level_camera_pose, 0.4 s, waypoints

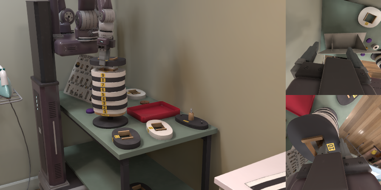R -193 311 1626, -10 99 3, -29 0 -96, 40. L -312 286 2334, -1 100 0, 51 0 -86, 94. Base. Camera 1366, 0 28 96, 100 1 0
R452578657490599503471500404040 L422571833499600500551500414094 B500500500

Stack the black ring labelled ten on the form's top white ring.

R452585656490599503472500404030 L422571833499600500551501414094
